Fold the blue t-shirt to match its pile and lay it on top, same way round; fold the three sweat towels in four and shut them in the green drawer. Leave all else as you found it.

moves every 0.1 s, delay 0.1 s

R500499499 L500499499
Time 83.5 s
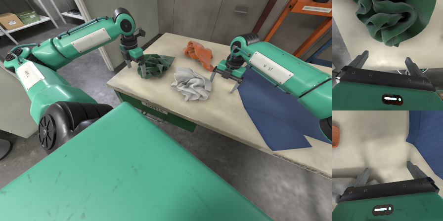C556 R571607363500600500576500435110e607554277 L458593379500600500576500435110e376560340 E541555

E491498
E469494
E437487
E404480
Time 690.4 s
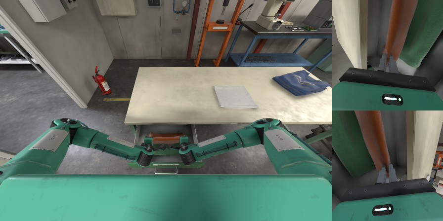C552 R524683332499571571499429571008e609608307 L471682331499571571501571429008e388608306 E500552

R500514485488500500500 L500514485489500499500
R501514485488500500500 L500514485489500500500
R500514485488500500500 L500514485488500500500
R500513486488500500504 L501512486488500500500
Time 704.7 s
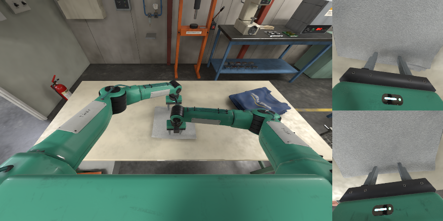C552 R512669335500600500600500503058e602602315 L510668388500600500400500497058e442584331 E500552

R499506499 L499504499
R499505499 L499504499
R499504499 L499505499
R499503499
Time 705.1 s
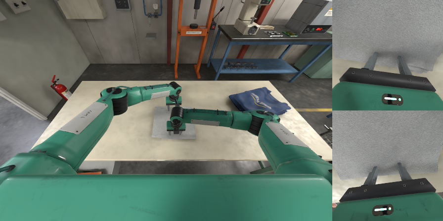C552 R512672335500600500600500503058e601603314 L510670388500600500400500497058e443586331 E500552

hold
hold
R499501500500500500497 L499501498500500500497
L499500498
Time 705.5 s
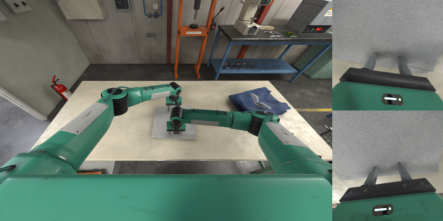C552 R512673336500600500600500503057e601603315 L510671389500600500400500497058e443586331 E500552

R499501499500500500497 L499500499500500500497
hold
R500501499500500500497 L500500499500500500497
hold
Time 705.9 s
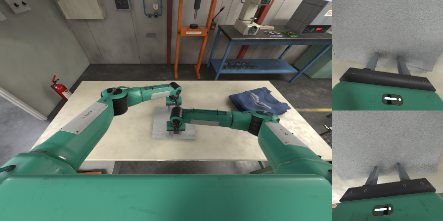C552 R512673336500600500600500503050e601603315 L510671389500600500400500497050e443586331 E500552

R500501499500500500497 L499500498500500500497
hold
R499501499500500500497 L499500499500500499497
hold
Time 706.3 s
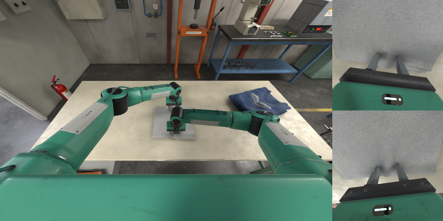C552 R512673336500600500600500503044e601603315 L510671389500600500400500497044e443586331 E500552

R499501499500500500497 L499500498500500500497
hold
R500501499500500500497 L499500499500500500497
hold
